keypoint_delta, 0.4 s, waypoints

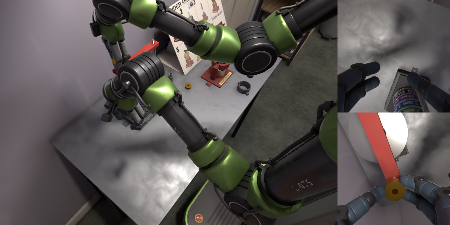R -143 456 499, 0 100 0, 59 0 -81, 19, tips 0 -19 144, 12 17 146, -12 18 147. L -113 563 359, 0 100 0, -90 0 43, 37, tips 0 27 145, 12 -27 146, -12 -27 147. Base. Camera 785, 2 82 57, 100 -2 0

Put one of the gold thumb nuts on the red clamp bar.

R499506501510500488493499512t500516493i500487495m500483493 L500500500504501499496501502t500500500i500500500m500500500 B500500500
